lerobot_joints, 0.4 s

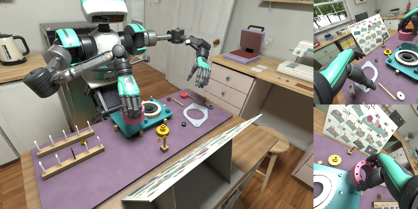R joints 84 37 -63 107 47 -101 71, 534 -112 161, 1 1 -100, 97 -25 1, 86, tips 14 -4 125, 21 97 126, 4 98 125, -12 94 121, -28 95 107. L joints 107 78 -96 101 123 -46 -8, 521 252 178, 0 -47 -88, -88 41 -22, 96, tips 15 12 123, 21 -106 124, 4 -106 125, -13 -107 122, -28 -104 102. Torso joints 226. Base. Camera 1005 -380 558, -64 52 -57, 61 79 4
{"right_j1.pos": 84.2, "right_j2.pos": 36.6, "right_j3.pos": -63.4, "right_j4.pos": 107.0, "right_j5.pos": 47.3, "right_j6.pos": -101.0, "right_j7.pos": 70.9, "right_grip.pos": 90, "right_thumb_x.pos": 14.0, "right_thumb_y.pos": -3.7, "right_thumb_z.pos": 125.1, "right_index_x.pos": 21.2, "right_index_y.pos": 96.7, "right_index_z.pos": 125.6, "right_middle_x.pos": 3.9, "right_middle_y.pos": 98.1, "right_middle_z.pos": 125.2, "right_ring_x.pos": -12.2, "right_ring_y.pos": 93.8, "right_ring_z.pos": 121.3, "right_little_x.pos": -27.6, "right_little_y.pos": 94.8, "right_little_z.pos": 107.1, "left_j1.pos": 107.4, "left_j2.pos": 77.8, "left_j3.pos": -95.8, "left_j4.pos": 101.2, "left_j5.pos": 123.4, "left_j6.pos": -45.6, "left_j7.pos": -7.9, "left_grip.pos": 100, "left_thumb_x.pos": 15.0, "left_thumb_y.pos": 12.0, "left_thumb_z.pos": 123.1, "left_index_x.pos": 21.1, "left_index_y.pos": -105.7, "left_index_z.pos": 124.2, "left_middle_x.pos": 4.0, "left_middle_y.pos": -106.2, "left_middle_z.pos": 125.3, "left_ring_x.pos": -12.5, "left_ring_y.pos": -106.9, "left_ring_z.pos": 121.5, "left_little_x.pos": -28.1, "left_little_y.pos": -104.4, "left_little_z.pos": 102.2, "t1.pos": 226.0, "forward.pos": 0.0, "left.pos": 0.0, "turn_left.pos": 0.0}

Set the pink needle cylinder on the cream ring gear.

{"right_j1.pos": 103.0, "right_j2.pos": 19.1, "right_j3.pos": -85.0, "right_j4.pos": 96.2, "right_j5.pos": 63.1, "right_j6.pos": -114.4, "right_j7.pos": 114.1, "right_grip.pos": 76, "right_thumb_x.pos": 13.3, "right_thumb_y.pos": 14.8, "right_thumb_z.pos": 127.3, "right_index_x.pos": 20.7, "right_index_y.pos": 86.0, "right_index_z.pos": 126.8, "right_middle_x.pos": 4.1, "right_middle_y.pos": 91.0, "right_middle_z.pos": 125.2, "right_ring_x.pos": -11.8, "right_ring_y.pos": 91.4, "right_ring_z.pos": 121.4, "right_little_x.pos": -27.2, "right_little_y.pos": 95.0, "right_little_z.pos": 106.7, "left_j1.pos": 107.3, "left_j2.pos": 77.9, "left_j3.pos": -95.8, "left_j4.pos": 101.2, "left_j5.pos": 123.4, "left_j6.pos": -45.4, "left_j7.pos": -8.1, "left_grip.pos": 100, "left_thumb_x.pos": 15.0, "left_thumb_y.pos": 12.0, "left_thumb_z.pos": 123.1, "left_index_x.pos": 21.1, "left_index_y.pos": -105.7, "left_index_z.pos": 124.2, "left_middle_x.pos": 4.0, "left_middle_y.pos": -106.2, "left_middle_z.pos": 125.3, "left_ring_x.pos": -12.5, "left_ring_y.pos": -106.9, "left_ring_z.pos": 121.5, "left_little_x.pos": -28.1, "left_little_y.pos": -104.4, "left_little_z.pos": 102.2, "t1.pos": 227.2, "forward.pos": 0.1, "left.pos": 0.2, "turn_left.pos": 0.0}
